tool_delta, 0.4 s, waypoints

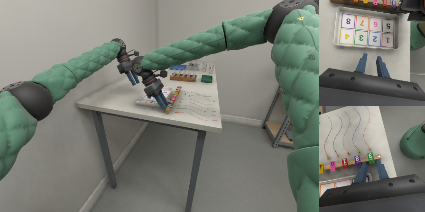R 26 312 599, 51 85 -16, -30 0 -95, 28. L -137 259 781, 43 88 -21, -44 0 -90, 28. Camera 344, 0 47 88, 100 0 0

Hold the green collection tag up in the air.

R500500502500500500496 L500500500
